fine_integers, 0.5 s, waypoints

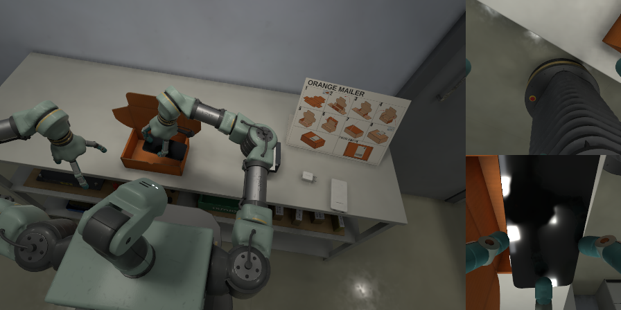R 466 119 952, 1 31 -95, -86 48 15, 62, tips 0 -45 146, 35 27 146, -24 14 144. L 331 338 951, 0 0 -100, 85 -52 0, 142, tips 0 83 146, 71 -41 146, -70 -40 146. Base. Camera -68 -143 1754, 55 -1 -84, 12 -99 9
46578,11916,95174,-14632,25590,4056,6182,0,-4487,14627,3538,2657,14638,-2371,1416,14395,33115,33794,95120,27380,15390,39,14210,0,8250,14646,7140,-4129,14645,-7028,-4050,14640,0,0,0

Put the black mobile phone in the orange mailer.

46567,12409,95142,-14662,25620,3996,4702,0,-3488,14462,2535,1365,14337,-2356,1418,14400,33164,34285,94908,27349,15394,9,14210,0,8173,14615,7146,-4065,14604,-7064,-4061,14626,-9,-34,5
